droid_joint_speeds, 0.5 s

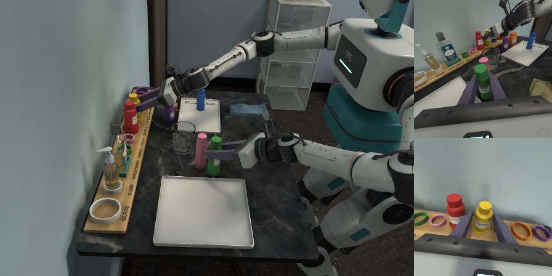R joints 78 14 -98 52 23 -40 -100, 812 -133 72, 88 -2 -47, -2 -100 0, 59. L joints 88 64 -115 122 5 -23 -100, 534 144 89, 71 -53 -47, -60 -80 0, 34. Torso joints 266. Base. Camera 609 980 710, -5 -82 -56, -100 2 7

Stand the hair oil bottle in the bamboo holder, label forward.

[0.11, 0.47, -0.05, 1.15, -0.18, -0.72, 0.37, 0.60, 0.62, 0.01, -0.10, 0.26, 0.72, -0.37, -0.21, 0.81, 0.000, 0.000, 0.000, 0.000]
